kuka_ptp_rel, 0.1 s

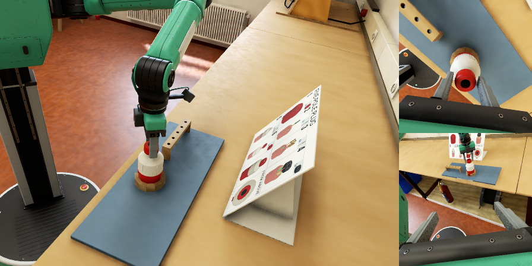R joints 18 71 16 140 -60 70 -12, 371 -232 366, 27 80 -54, 94 -34 -4, 110. L joints 111 48 -122 98 -78 72 120, 608 298 142, 1 0 -100, 97 -25 1, 47. Torso joints 770. Camera 1153 49 652, -65 47 -60, 50 86 13

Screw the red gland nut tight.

L: PTP_REL {A1 -0.02, A2 0.01, A3 0.01, A4 -0.05, A5 0.01, A6 0.02, A7 -0.13}
L: GRIP(6.9)
